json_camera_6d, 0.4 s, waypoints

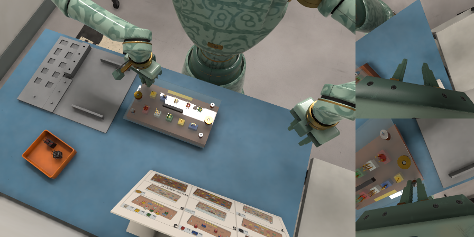R -106 -125 902, 1 39 92, -81 -54 24, 12. L 338 45 746, 1 38 93, 47 82 -34, 40. Base. Camera 1671, -1 -39 -92
{"right": {"position": [-0.106, -0.125, 0.902], "rotation": [-0.592, 0.747, -0.304, -0.806, -0.542, 0.238], "gripper": 0.012}, "left": {"position": [0.338, 0.045, 0.746], "rotation": [0.884, -0.436, 0.169, 0.468, 0.816, -0.339], "gripper": 0.040}, "base": [0.000, 0.000, 0.000]}

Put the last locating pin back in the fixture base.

{"right": {"position": [-0.106, -0.125, 0.903], "rotation": [-0.592, 0.747, -0.304, -0.806, -0.542, 0.238], "gripper": 0.040}, "left": {"position": [0.338, 0.044, 0.746], "rotation": [0.884, -0.436, 0.169, 0.468, 0.816, -0.340], "gripper": 0.040}, "base": [0.000, 0.000, 0.000]}
